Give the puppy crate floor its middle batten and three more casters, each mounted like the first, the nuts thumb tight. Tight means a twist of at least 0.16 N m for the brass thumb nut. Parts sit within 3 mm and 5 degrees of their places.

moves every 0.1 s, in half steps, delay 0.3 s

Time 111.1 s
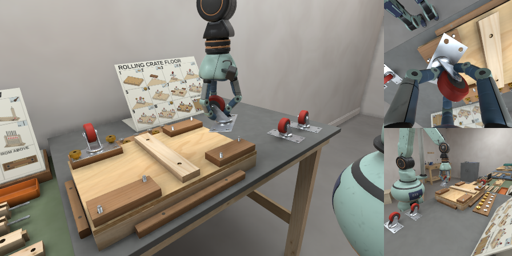C522 R511544381501600500407501536025t500484644i521509646m479510646e567420358

R407508415497530501500t500503499i484498494
R407510415497530501500
R406514417499530502500
R410520419499530502500
R417526423499528502500i483498493
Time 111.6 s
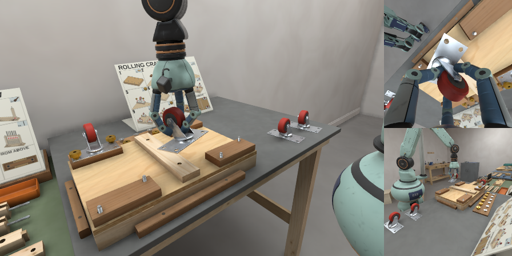C522 R485545358502600500421501561025t500484645i521509646m479510646e551427352

R424530431499526502500
R442530448499520502500
R464528467498512504500m518497493
R484518484
R496506495499502502500
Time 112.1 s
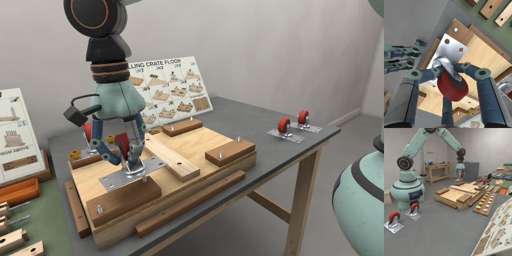C522 R464552340502600500439501579025t500484645i520510646m479510646e534439344

hold
hold
R499504502504498502500
R500510504507498504500t500503499
R500512504
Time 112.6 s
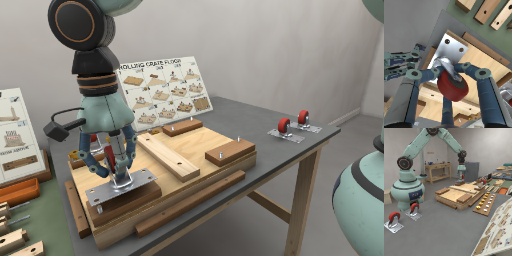C522 R462554338501600499441501581025t500484645i521510646m479510646e532441343

R499512502
R499512502m518497493
R500512500
R500514500
R500514500
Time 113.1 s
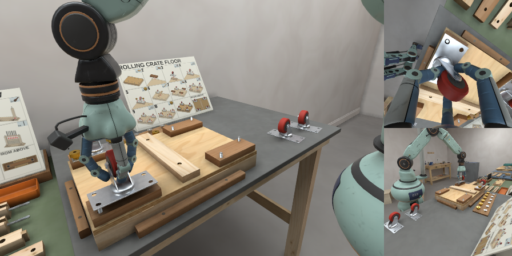C522 R462558338499600503440497580025t500484645i521510646m479510646e531442343

R500508500
Rt500502499
hold
hold
Rt500501499i491499497m509498497
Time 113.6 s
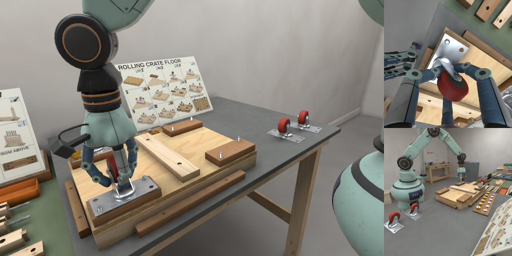C522 R462560338499600503440497580025t500484645i521510646m479510646e529444343

Rt500501500i499500500m501500500
Rt500498500i502501500m498501500
R500502500t500496500i503502500m497502500
Rt500487501i509506500m492506500
Rt500481501i514510500m486510499
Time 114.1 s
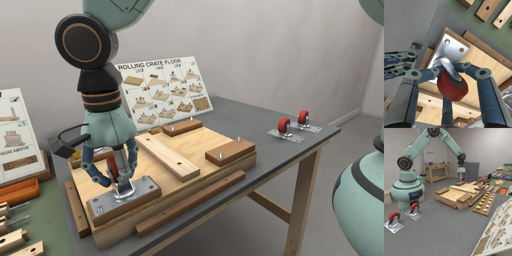C522 R462560338499600503440497580028t500483645i522510646m478510647e529443343

Ri509507500m491507500
Ri504504500
Rm500501500
hold
R500486500
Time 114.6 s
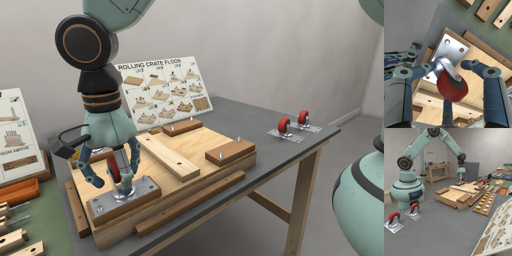C522 R462561338499600502440497580059t500463646i533519646m466519646e529444343

R500462500
R510438507500498500500
R524420520500492500500
R548422537500484500500
R572444555499476497500
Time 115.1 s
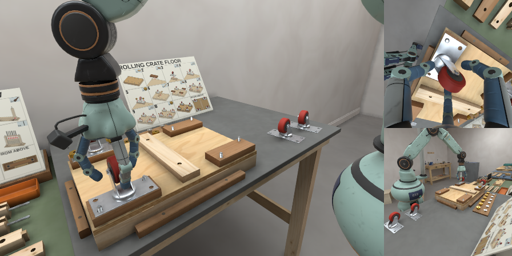C522 R462555339499600502440497580060t500463646i533519646m467519646e531442343

R587462570499472497500
R593476576501470498500
R596486575501468498500
R596492575499466497500
R596498575500468496500
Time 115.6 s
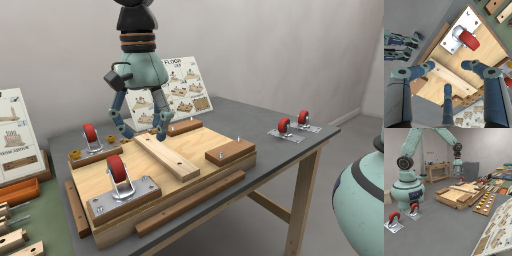C522 R482539354498600502423497564060t500463646i533519646m467519646e553425350

R597502578502468496500
R597504578501468498500
R596506575501468498500
R596510575502468496500
R595512577502468496500
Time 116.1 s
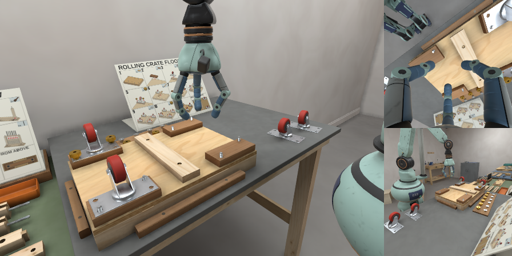C522 R508538375498600501407498538060t500463646i533519646m467519646e571418355

R595514577501468498500
R598516576501468498500
R598518576502468496500
R597520578502468496500
R595524577502468496500
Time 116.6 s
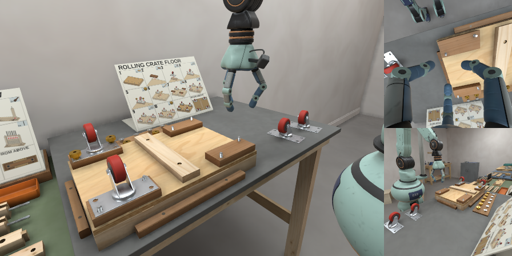C522 R535541395498600500400498508060t500463646i533519646m467519646e581416356

R594526574502468496500
R592530573501468498500
R594534574501468498500
R589540571502470496500
R581548564502474496500
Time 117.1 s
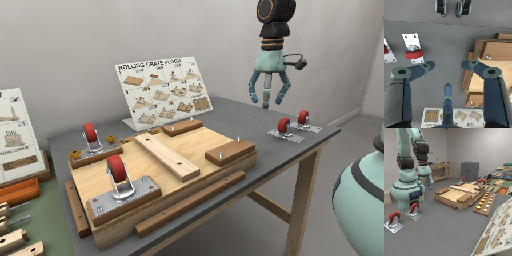C522 R561547415499600499403498477060t500463646i533519646m467519646e583418365

R565550551501480498500
R542546532503486499500
R521534516
R507514504501498498500
R502502501
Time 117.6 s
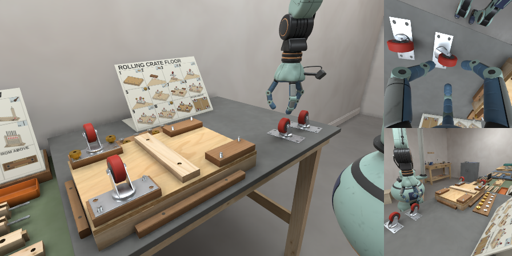C522 R579558430499600499410498457060t500463646i533519646m467519646e585424380

R500500500501500498500
hold
hold
R500496500500484500500
R501492498500468500500
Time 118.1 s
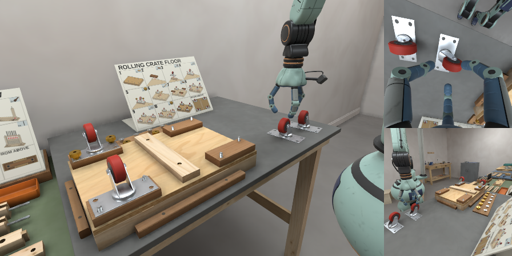C522 R580561431500600500410500455060t500463646i533519646m467519646e585426384

R501496498500464500500
R501504498500468500500
R501506498500480500500
hold
hold
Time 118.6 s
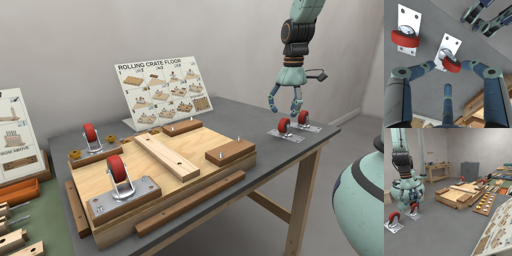C522 R581561430500600500424500435060t500463646i533519646m467519646e585426383

R498516499
R498534499501500498500
R500542500
R500544500
R501544498
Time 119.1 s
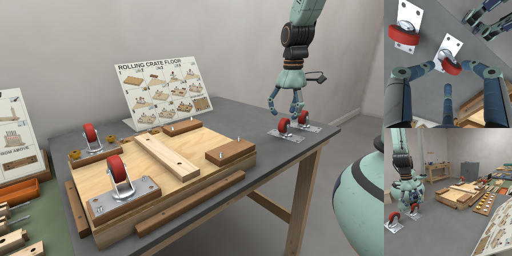C522 R581563430500600500426500433060t500463646i533519646m467519646e585426385

R501544498
R500538500
R500528500
R500514500
hold
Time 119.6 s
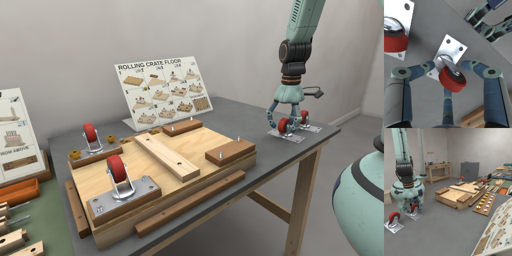C522 R581575430501600500426501433060t500463646i533519646m467519646e583433394

hold
Rt500505500i495497500m505497500
Rt500511500i490494500m510494500
Rm510494500
Rt500511500i490494500m510494500
Rt500511500i490494500m510494500
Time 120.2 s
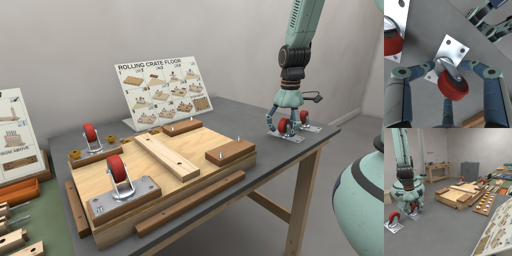C522 R581578430501600500426501433055t500465646i531518646m469518646e582436397

Rt500502500i496498499m504498499
Rt500503498i493496496m508496496
R502502501t500505496i488494493m513494493
Ri487494493m513493493
hold
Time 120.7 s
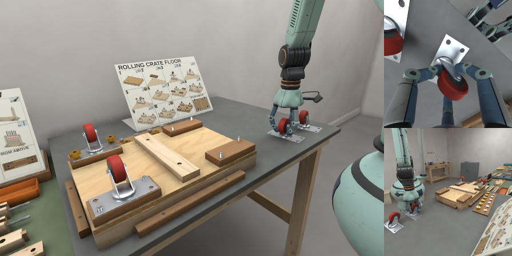C522 R581578430501600500426501433031t500479646i522511647m478512647e582435397

Ri487496495m513496495
hold
Ri488497496m513498495
hold
hold
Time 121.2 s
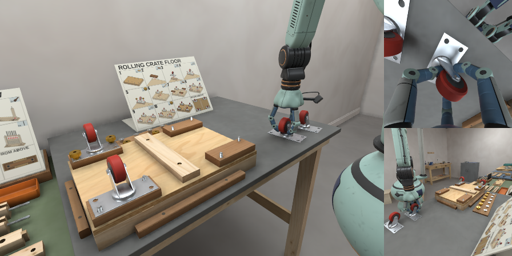C522 R581578430501600500426501433026t500481644i521508645m479508645e582436397

Ri487497495
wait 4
R500496500
R497480501i487498495
R491462500500504500500m513498495
R467448498500518500500
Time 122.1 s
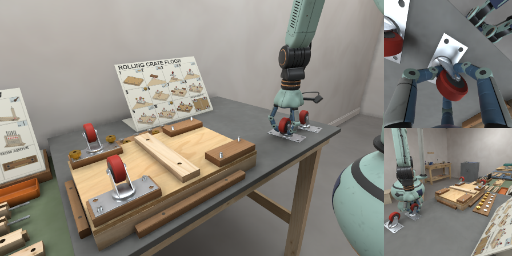C522 R581578430501600500426501433027t500481644i521509645m479509645e582436397

R438440501500532500500
R413446501500542500500
R400454500500550500500i486498495
R394462499499556502500
R394468499499556502500
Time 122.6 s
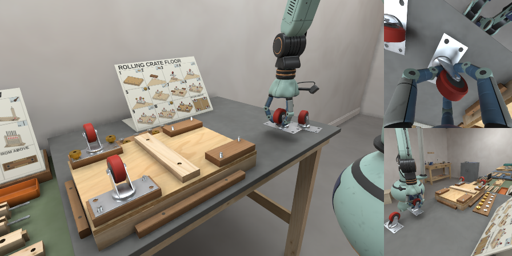C522 R571566430501600500416501446027t500481644i521509645m479509645e579429386

R393472501499556502500t500502499
R395476500499554502500m514498495
R395480500499554502500
R394482499500556500500
R395484500500556500500
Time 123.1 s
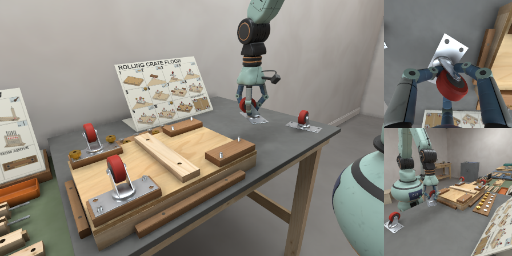C522 R542557430501600500400501495027t500481644i521509645m479509645e569429382

R394486499501556503500
R395490500501554503500
R398492499499554502500
R401498498499552502500i486497494
R410504499502548501500
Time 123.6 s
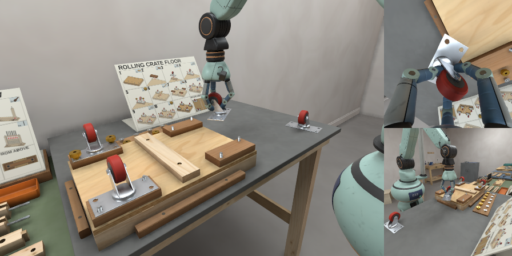C522 R516553430501600500409501542027t500481644i521509645m479510645e559434382

R432510500502536501500
R457514499499522502500
R481510501499512502500
R495504502
R500500500
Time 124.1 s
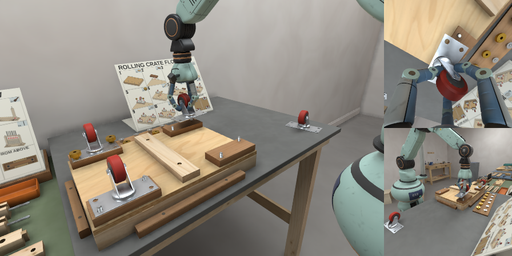C522 R489554430501600499438501579027t500481644i521509645m479510646e545446384

hold
hold
R496502498499500502500
R490508497
R492510498i486498494
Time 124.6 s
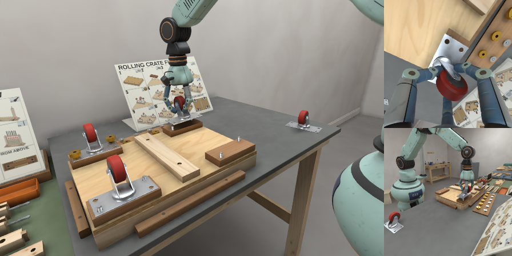C522 R488555430501600499441501581027t500481644i521509645m479510646e545446385

R496510498498502499500m514497494
R498510499
R500512500
R500512500
R500512500
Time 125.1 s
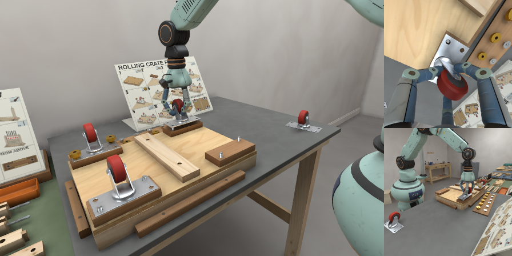C522 R486557430500600498441502581027t500481644i521509645m479510646e543448385

hold
hold
Rt500502500
R500502500t500501500i490498496m511498496
Ri496500499m504499499
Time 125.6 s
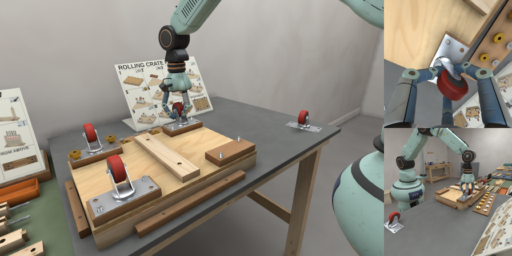C522 R486560430500600498441502581027t500481643i521509645m479510645e543450386

Rt500499500i501501500m499501500
Rt500496500i503502500m497502500
Rt500494500i504503500m496503500
Rt500485502i511508501m489508501
Rt500486502i509508501
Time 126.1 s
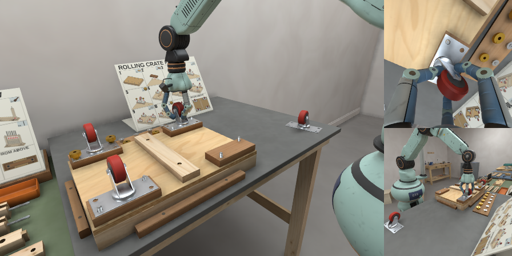C522 R486560430500600498441502581030t500480644i523510645m478511645e542450386

Rt500489502i507506501m493506501
Rt500494501
hold
R500496500
R500476500i500501500
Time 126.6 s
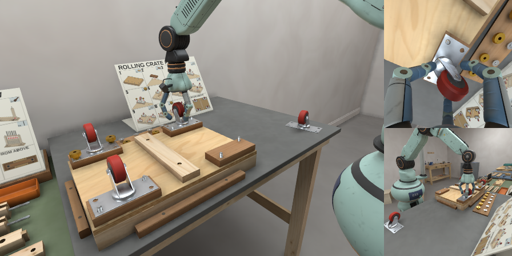C522 R486560430500600498441502581058t500464646i533518646m468519646e542450386

R504452500502498501500
R519428503500490500500
R540416506500482500500
R571430511500466500500
R600454518500452500500
R612476520500446500500
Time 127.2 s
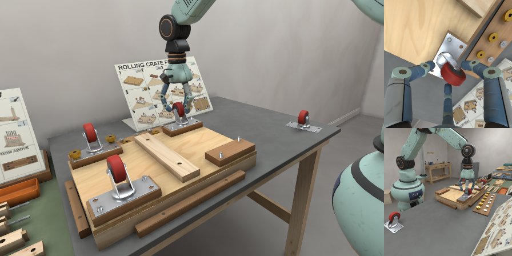C522 R489548430500600499437501578059t500463646i533519646m468519647e549441382

R617488520500444500500
R617496520500442500500
R619502519501442498500
R621508520501442498500
R617510520501444498500
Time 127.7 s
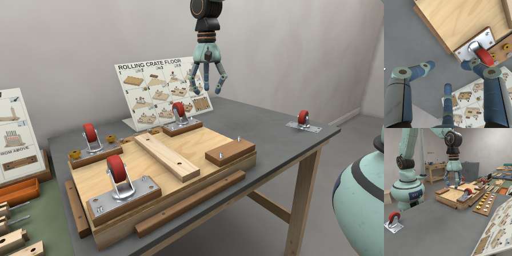C522 R517539435499600499409499541059t500463646i533519646m468519647e566429379

R615514519501444498500
R615518519501442498500
R619522519501442498500
R617522520501444498500
R617524520501444498500
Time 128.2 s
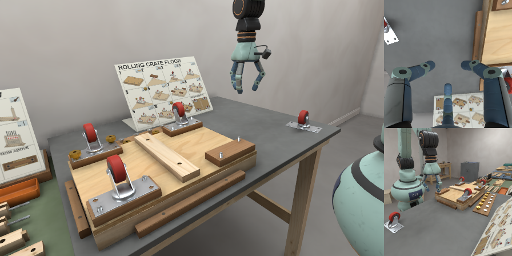C522 R550541440499600499401499487059t500463646i533519646m468519647e579424379

R615530519501444498500
R614534521501444498500
R613538518501446498500
R605542516503450499500
R592544516504456497500
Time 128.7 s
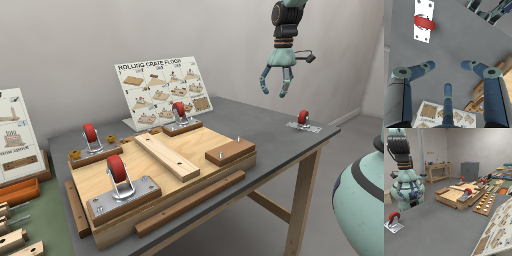C522 R582548445499600499422498438059t500463646i533519646m468519647e588426385

R564544512502468496500
R537538507501482498500
R517524502501492498500
hold
hold
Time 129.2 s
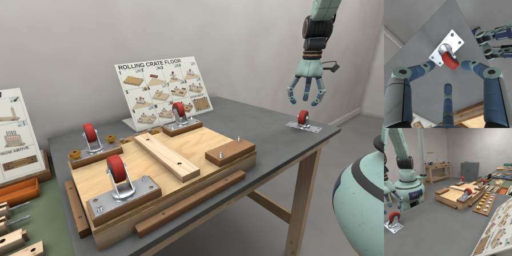C522 R605560449499600500452499412059t500463646i533519646m468519647e597431394

hold
R497494501500516500500
R496488500498532499500
R496494500498536499500
R496502500501532498500
